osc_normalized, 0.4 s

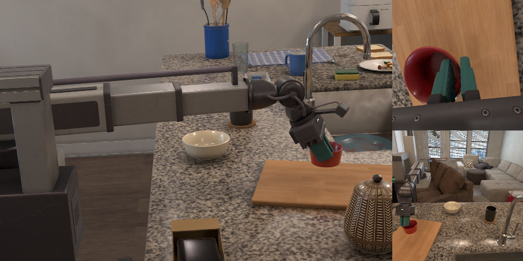R 112 -766 1022, -4 -48 -87, -94 31 -13, 12. Base. Camera -1387 -424 1609, 95 -2 -32, -3 -100 -5

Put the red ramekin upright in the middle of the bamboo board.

[0.002, 0.005, -0.253, 0.000, 0.000, 0.000, 1.00, 0.000, 0.000, 0.000]
